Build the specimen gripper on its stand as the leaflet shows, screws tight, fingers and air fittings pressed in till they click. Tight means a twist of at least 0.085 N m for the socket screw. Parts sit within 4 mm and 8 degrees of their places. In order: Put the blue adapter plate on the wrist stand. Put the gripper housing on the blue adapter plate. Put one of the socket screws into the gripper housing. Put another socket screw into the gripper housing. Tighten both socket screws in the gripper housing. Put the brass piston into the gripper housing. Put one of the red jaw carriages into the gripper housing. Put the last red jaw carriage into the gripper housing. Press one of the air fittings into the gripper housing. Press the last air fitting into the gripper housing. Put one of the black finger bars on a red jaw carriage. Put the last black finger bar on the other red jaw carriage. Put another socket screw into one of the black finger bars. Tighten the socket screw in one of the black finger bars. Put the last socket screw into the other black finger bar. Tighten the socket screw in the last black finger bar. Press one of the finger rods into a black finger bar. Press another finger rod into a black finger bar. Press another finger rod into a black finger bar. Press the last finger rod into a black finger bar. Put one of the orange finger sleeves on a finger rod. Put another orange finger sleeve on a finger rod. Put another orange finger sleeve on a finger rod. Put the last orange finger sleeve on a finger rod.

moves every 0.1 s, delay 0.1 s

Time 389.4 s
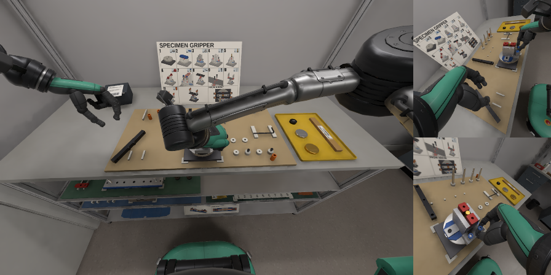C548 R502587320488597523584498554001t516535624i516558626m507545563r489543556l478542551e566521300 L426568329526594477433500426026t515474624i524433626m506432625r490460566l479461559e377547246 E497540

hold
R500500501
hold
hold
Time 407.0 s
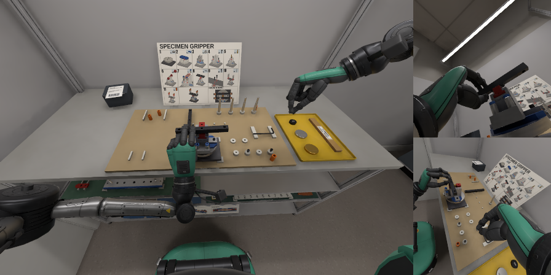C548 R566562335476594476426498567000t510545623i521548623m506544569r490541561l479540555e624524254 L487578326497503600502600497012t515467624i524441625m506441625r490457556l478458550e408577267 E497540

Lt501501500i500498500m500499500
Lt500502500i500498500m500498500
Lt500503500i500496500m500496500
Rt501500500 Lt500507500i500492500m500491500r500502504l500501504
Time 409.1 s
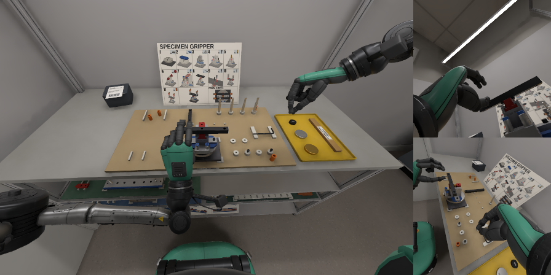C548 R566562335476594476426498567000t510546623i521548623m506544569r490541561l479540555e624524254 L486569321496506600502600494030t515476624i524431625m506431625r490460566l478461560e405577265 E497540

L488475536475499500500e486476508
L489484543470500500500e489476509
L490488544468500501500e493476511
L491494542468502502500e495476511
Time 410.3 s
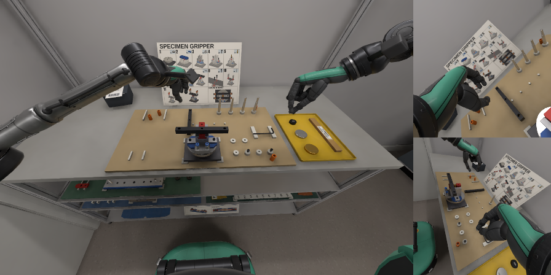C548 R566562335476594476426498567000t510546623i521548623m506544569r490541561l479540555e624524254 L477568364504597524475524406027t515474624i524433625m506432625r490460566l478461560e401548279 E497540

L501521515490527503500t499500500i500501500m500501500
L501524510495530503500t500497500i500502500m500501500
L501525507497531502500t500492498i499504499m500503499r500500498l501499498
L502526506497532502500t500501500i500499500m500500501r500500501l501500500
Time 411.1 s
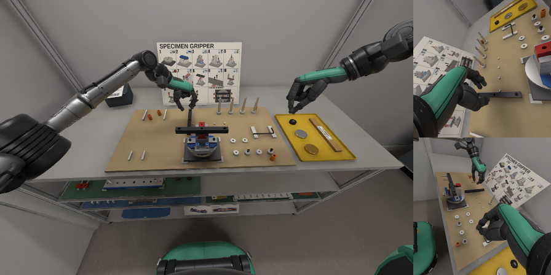C548 R566562335476594476426498567000t510546623i521548623m506544569r490541561l479540555e624524254 L479588372502600501410502457025t515473624i524433625m506433626r490460566l479461560e417550288 E497540

L503521505500529504500
L502519504500523503500
L501517502500514503500
L500513501500507502500
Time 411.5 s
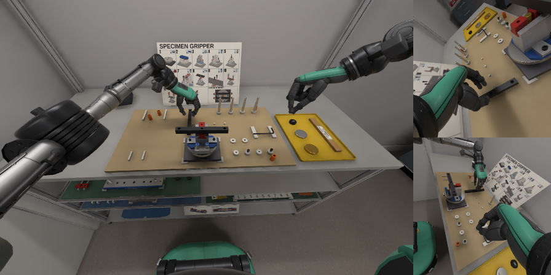C548 R566562335476594476426498567000t510546623i521548623m506544569r490541561l479540555e624524254 L480597373498600500400498493025t515473624i524433625m506433626r490460566l479461560e436546294 E497540

L499506500
hold
L499500500
hold
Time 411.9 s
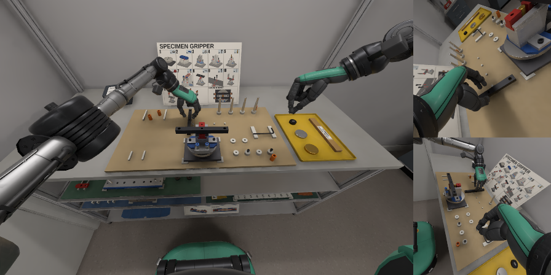C548 R566562335476594476426498567000t510546623i521548623m506544569r490541561l479540555e624524254 L480600373497600501400497497025t515473624i524433625m506433626r490460566l479461560e443545295 E497540

L500503500500499499500
L499509499500499497500
L498513498500499497500
L498514498
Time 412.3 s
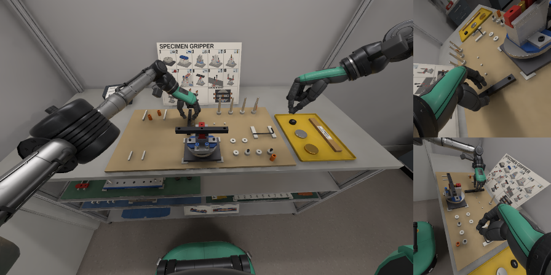C548 R566562335476594476426498567000t510546623i521548623m506544569r490541561l479540555e624524254 L480602373499600500400499496025t515473624i524433625m506433626r490460566l479461560e442546295 E497540

L500510499
hold
hold
Lt500498500i500501500m500503499
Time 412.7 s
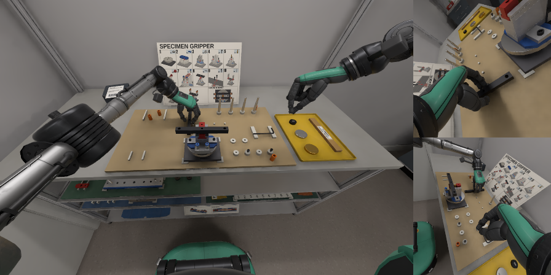C548 R566562335476594476426498567000t510546623i521548623m506544569r490541561l479540555e624524254 L480606373500600501400500496025t515473624i524434625m506433626r490460566l479461560e441548294 E497540

Lt500496500i500504500m500506499
Lt500496500m500505500
Lt500496500i500504500m500504500
Lt500497500i500504500m500504500
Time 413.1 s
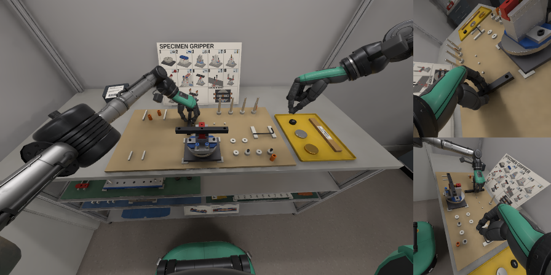C548 R566562335476594476426498567000t510546623i521548623m506544569r490541561l479540555e624524254 L480606373500600501400500496018t515470624i524437625m506438625r490460566l479461560e441548294 E497540

Lt500497500i500504500m500499500
Lt500501500i500505500m500499500
Li500506500
Lt500496499i499503499m500503499
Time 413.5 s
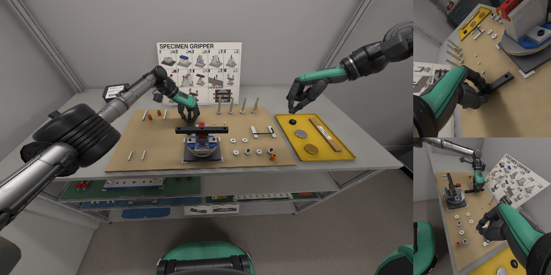C548 R566562335476594476426498567000t510546623i521548623m506544569r490541561l479540555e624524254 L480606373500600501400500496015t515469624i524439626m506438625r490460566l479461560e441548294 E497540

Lt501488497i499505498m500506498r500500497l500500498
Lt502481494i498506497m500509497
Lt502481494i499508497r500500497l501500497
L500498500m499509497r500500497
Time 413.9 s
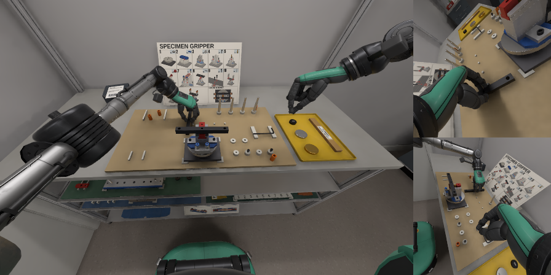C548 R566562335476594476426498567000t510546623i521548623m506544569r490541561l479540555e624524254 L479606373500600501400500496011t515467624i524441625m507440625r490460564l479461558e441548294 E497540

L500494500m499509496r500500497l501499497
L500489500r500500497
L500486500r500500497l500500498
L500487500r500499497l500500498
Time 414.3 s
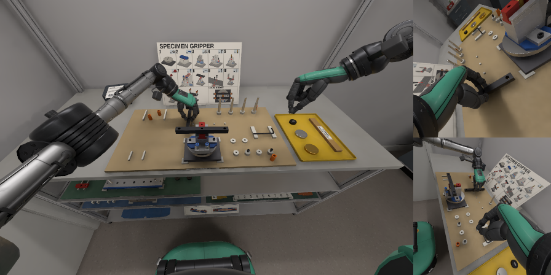C548 R566562335476594476426498567000t510546623i521548623m506544569r490541561l479540555e624524254 L479603373500600501400500496011t515466624i524441625m506440625r490460560l479460555e440548294 E497540

L500492500
hold
L500499499i498508497r499499498l500499498
hold
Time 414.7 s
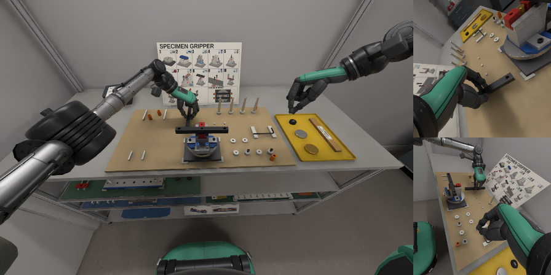C548 R566562335476594476426498567000t510546623i521548623m506544569r490541561l479540555e624524254 L479600373500600501400500496011t515467624i524441625m506440625r490459558l479460553e439547294 E497540

hold
L500488500r500498499l500499499
L500474500
L500459500
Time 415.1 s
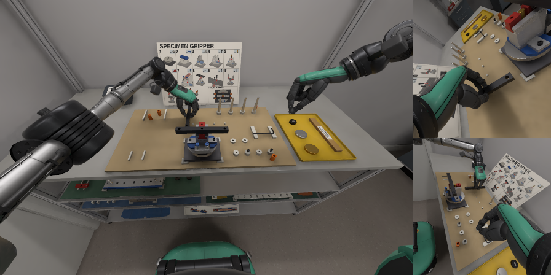C548 R566562335476594476426498567000t510546623i521548623m506544569r490541561l479540555e624524254 L479597373500600501400500496011t515466624i524441625m506440625r490458556l478459551e439547294 E497540

L500451499499499500500e493478501
L501450495499497500500e486481500
L503457492500493500500e478490497
L505473488500486500500e467503493
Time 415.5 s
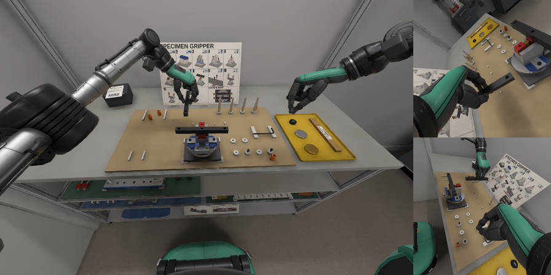C548 R566562335476594476426498567000t510546623i521548623m506544569r490541561l479540555e624524254 L480577372500600500400500493011t515466624i524441625m506440625r490457556l478458551e434539295 E497540

L506488485500479500500
L507498482500475500500
L509497480500474499500
L510499478500475499500
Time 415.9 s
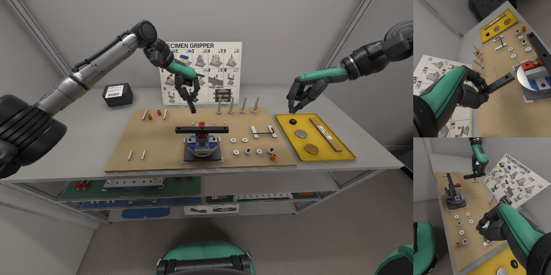C548 R566562335476594476426498567000t510546623i521548623m506544569r490541561l479540555e624524253 L483572365499600501408499462011t515466624i524441625m506440625r490457556l478458551e419542290 E497540

L510499479500475499500
L510498480500475500500
L509498480500475500500
L509498480500475500500
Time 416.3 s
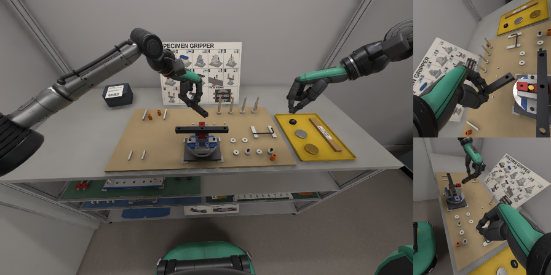C548 R566562335476594476426498567000t510546623i521548623m506544569r490541561l479540555e624524254 L487572356499600501428500430011t515466624i524441625m506440625r490457556l478458551e410544286 E497540

L509498480500475500500
Ri500499500 L509497480500475500500e502493502
L509498480500474500500
L509498480500474500500
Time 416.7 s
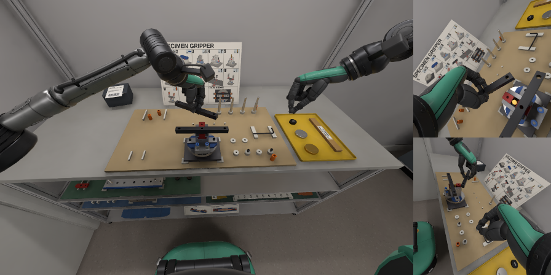C548 R566562335476594476426498567000t510545623i521548624m506544569r490541561l479540555e624524254 L490571348499600501459500409011t515466624i524441625m506440625r490457556l478458551e408542285 E497540

L509498481500475500500
L508499483500475500500
L508501484499477500500
L506504487499484501500
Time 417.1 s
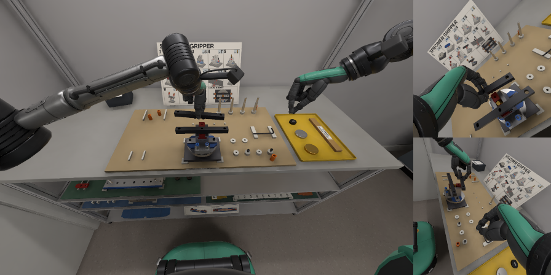C548 R566562335476594476426498567000t510545623i521548624m506544569r490541561l479540555e624524254 L494571340499600501495501400011t515466624i524441625m506440625r490457556l478458551e413542288 E497540

L504506491500491501500
L502505495
L501502498499499500500
hold
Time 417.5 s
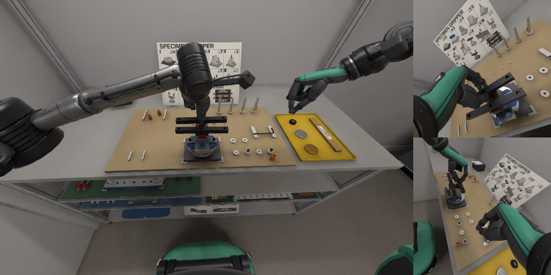C548 R566562335476594476426498567000t510545623i521548624m506544569r490541561l479540555e624524254 L496573337498600500508501400011t515466624i524441625m506440625r490457556l478458551e418542290 E497540

Lt501483494i499507498m499510495
hold
L500501500500501500500
L500503500499502500500
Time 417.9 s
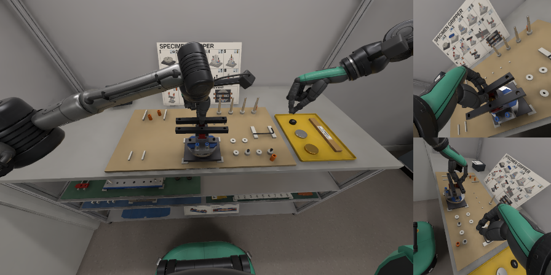C548 R566562335476594476426498567000t510545623i521548624m506544569r490541561l479540555e624524254 L496573337498600500508500400011t515466624i524440625m506441625r490457556l478458551e418543290 E497540

L499504500
L499504500
L500504500e499498500
L500504500
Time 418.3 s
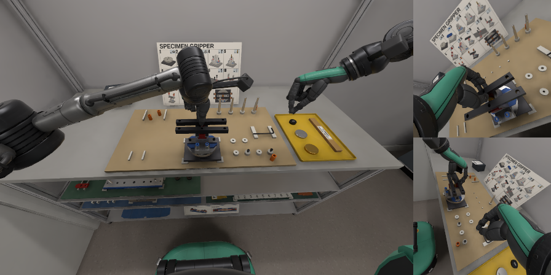C548 R566562335476594476426498567000t510545623i521548624m506544569r490541561l479540555e624524254 L496575337498600499506499400011t515466624i524440626m506441625r490457556l478458551e417543290 E497540

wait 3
Lt500491497i499504499m500505498
Lt500499500i500500501m500501500
Lt500501500i500499500m500499500
Lt500501500i500498500m500498500
Lt500502500i500498499m500498500
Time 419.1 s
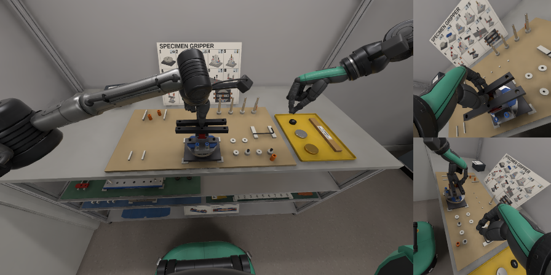C548 R566562335476594476426498567000t510545623i521548624m506544569r490541561l479540555e624524254 L496576337498600499506499400014t515468624i524439626m506439625r490457556l478458551e417543290 E497540

Lm500498500
Li500499500m500499500
Li500498500m500499500r500501502l500501501
Lr500502506l501502505
Lr500501504l500501504
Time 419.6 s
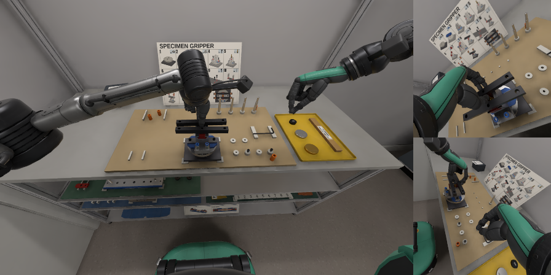C548 R566562335476594476426498567000t510545623i521548624m506544569r490541561l479540555e624524254 L496576337498600499506499400018t515470624i524437625m506437625r490458557l478459551e417543290 E497540

Rt503501500 Lm500499500r500503504l500500504
Lr500502504l500501504
Ll501501504
L500497499l501501503
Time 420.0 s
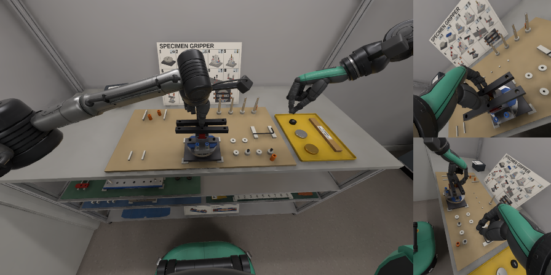C548 R566562335476594476426498567000t510545623i521548624m506544569r490541561l479540555e624524254 L496576337498600499506499400019t515470624i524436625m506436625r490461563l478461557e417543290 E497540

L500492499r500500502
L500489500r500499501
L500489500r500499501
L500491500r500499501
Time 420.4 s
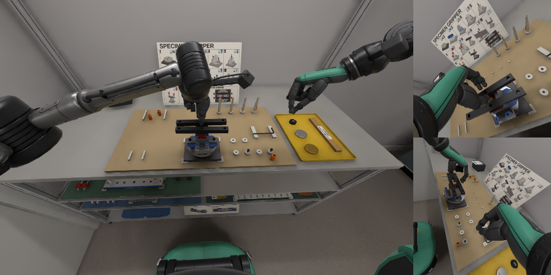C548 R566562335476594476426498567000t510545623i521548624m506544569r490541561l479540555e624524254 L496573337498600499506499400019t515470624i524436625m506436625r490460565l479461559e417542290 E497540

Rt502501500
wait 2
Lt500501500i500498500m500501500
Lt500510502i499488503m500507496
Lt500525502i498473502m499518477
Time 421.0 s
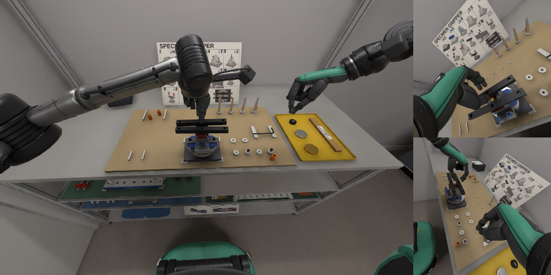C548 R566562335476594476426498567000t510545623i521548624m506544569r490541561l479540555e624524254 L496571337498600499506499400019t515470624i524436625m506436625r490460566l479461559e418541290 E497540

Lt500535500i494466499m500519461
Lt500531497i495472496m500510459
Lt500519496i494485496m501502478
Lm501501491
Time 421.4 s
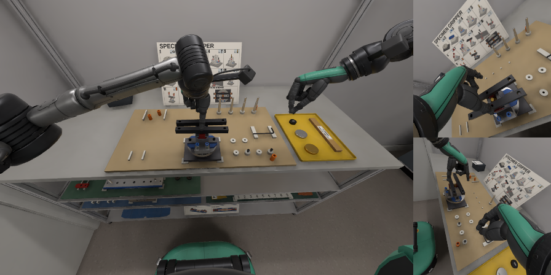C548 R566562335476594476426498567000t510545623i521548624m506544569r490541561l479540555e624524254 L496571337498600499506499400061t515504625i519400626m505457586r490460566l479461559e418541290 E497540

Lm500500495
hold
R505500500 L502500499t500490502i499505502m500499498
R513499500 L506500499500502500500t500484502i499511502
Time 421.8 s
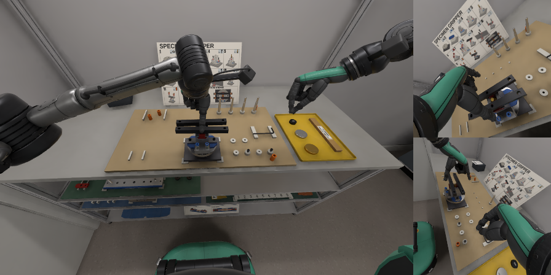C548 R566562335476594476426498567000t510545623i521548624m506544569r490541561l479540555e624524254 L496571337498600499506499400072t515512623i515394624m506457575r490460566l479461559e418541290 E497540

R525499501 L511501498501504500500t500485498i500511501
R536500502 L515501497501505500500t500490494i500512496
R542500502 L520502496500507500500t500491488i500510491
R544499501499500500500 L524503495500508499500t501490485i500512484
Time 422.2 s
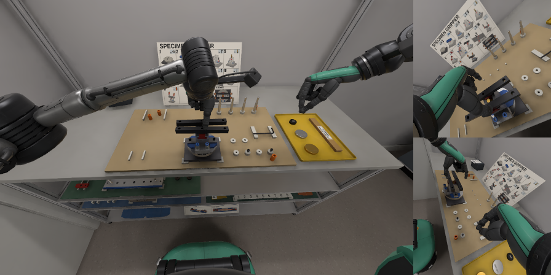C548 R576562336476594476426498567000t510545623i521548624m506544569r490541561l479540555e625525252 L500571336498600500501500400047t515494622i515409625m506456574r490460566l479461559e420541291 E497540

R537499501 L526503494501509499500t501489488i501511486
R527500501 L526503495501509499500t502487493i502510492
R515500501500500499500 L527503495501510500500i502510498e515498504
R506499500 L528503494501510499500t501489499i501511499
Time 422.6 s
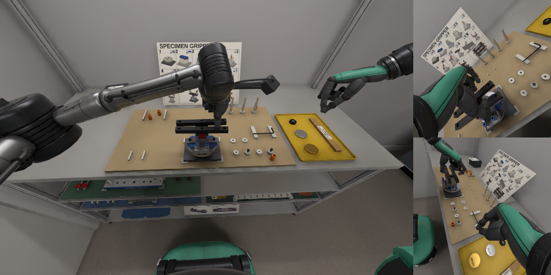C548 R592562336476594476426498567000t510545623i521548624m506544569r490541561l479540555e625526252 L511573334499600500488500401026t516481607i516424608m506456574r490460566l479461559e426542293 E497540

L527503494501510499500i501510500
L527504494501510499500i500505500
L527503495501510499500t500497500i500503500
L527503495500509499500t500505500i501503499
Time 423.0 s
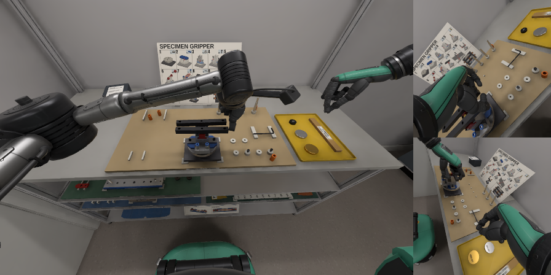C548 R593562336476594476426498567000t510545623i521548624m506544569r490541561l479540555e625526252 L523575332500600502473502404009t517470606i518436608m506456574r490460566l479461559e433542294 E497540

R500500500 L527504494500509499500t500504500i500502500
L527505494501510499500t500498500
L523510495501509499500t500496499i500503499m500500499r500500499e513501501
L516517497501506500500t500499500i500500499m500501500r499500500
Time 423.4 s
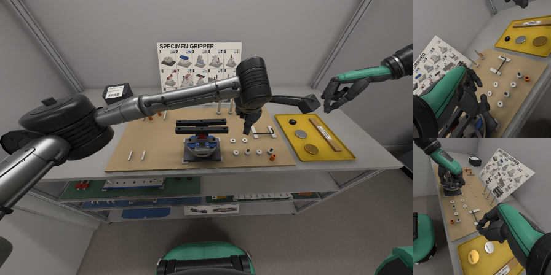C548 R593562336476594476426499567000t510545623i521548624m506544569r490541561l479540555e625526252 L535576330501600502460502409010t517472606i518438608m506456574r490460566l479461559e441544295 E497540

L509523498t500499500i500501500m500500501r499500500
L503526499500501499500i500499501m500500501r500500501
L501527499
L500526500t500499500
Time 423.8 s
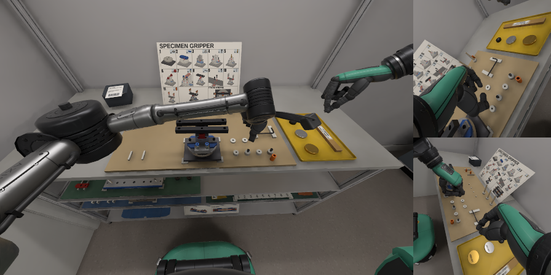C548 R593562336476594476426499567000t510545623i521548624m506544569r490541561l479540555e625526252 L540586329501600503454503411007t517469606i518439608m506457575r490460566l479461559e443547294 E497540

L500524500
L499520500
Ri500501500 L499515500
Ri500501500 L500510500
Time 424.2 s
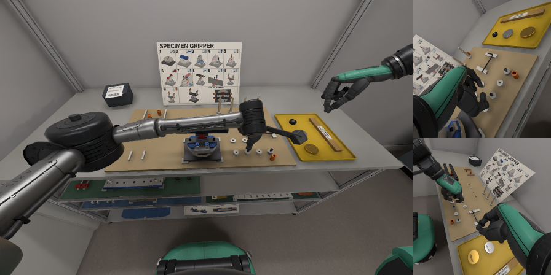C548 R593562336476594476426499567000t510545623i521548624m506544569r490541561l479540555e625526252 L540596329501600503454503411006t517468606i518438608m506457575r490460566l479461559e443552293 E497540

Ri500500499 L500506500
Rt502500500i500499500
hold
hold
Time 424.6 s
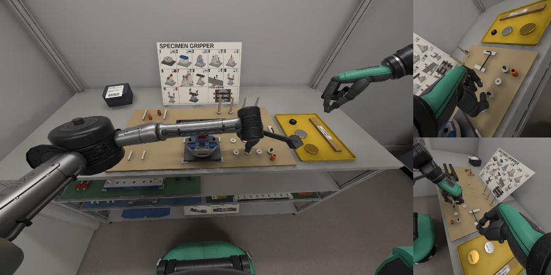C548 R593562336476594476426499567000t510545623i521549624m506544569r490541561l479540555e625526252 L540599329501600503454503411006t517468606i518438608m506457575r490460566l479461559e443554293 E497540

L499509500
L499517500e500504498
L499518500
L500514500
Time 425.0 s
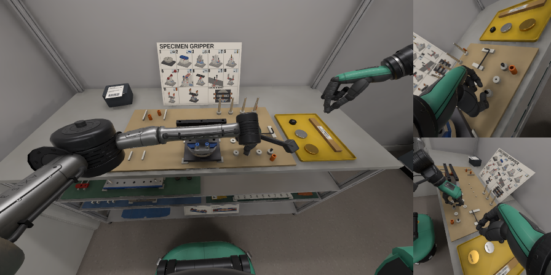C548 R593562337476594476426499567000t510545623i521548624m506544569r490541561l479540555e625526252 L540604329501600503455503411006t517468606i518438608m506457575r490460566l479461559e443555292 E497540

L500510499
hold
hold
Rt502501500 Lt500497500i500503500
Lt500495500i500505500
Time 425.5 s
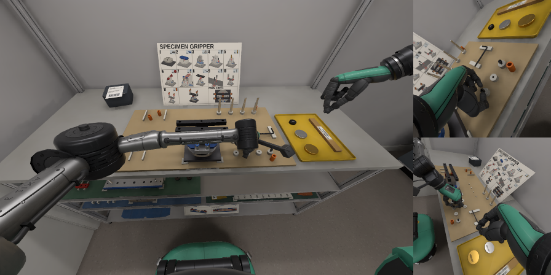C548 R593562337476594476426499567000t510545623i521548624m506544569r490541561l479540555e625526252 L540608329501600503454503411006t517468606i518438608m506457575r490460566l479461559e443557292 E497540

Li500505500
Li501505500
Lt500501500
Lt500501499i500502498m500500499r500500499
